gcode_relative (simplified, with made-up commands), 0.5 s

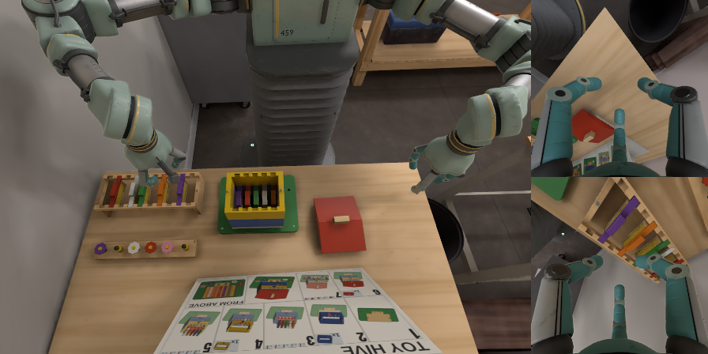R 450 -382 147, -16 -18 -97, 22 -96 14, 54, tips 0 -35 147, 30 17 146, -30 18 146. L 487 288 104, 0 0 -100, 21 98 0, 59, tips 0 38 146, 33 -19 147, -33 -19 147. Base. Camera 781 -106 705, -46 -1 -89, 3 100 -3

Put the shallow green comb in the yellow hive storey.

T1 G91 G1 X11.9 Y-37.3 Z-14.2 A-2.2 B2.3 C20.2 S54.3
T2 G91 G1 X0.0 Y0.0 Z0.0 A0.0 B0.0 C0.0 S60.1
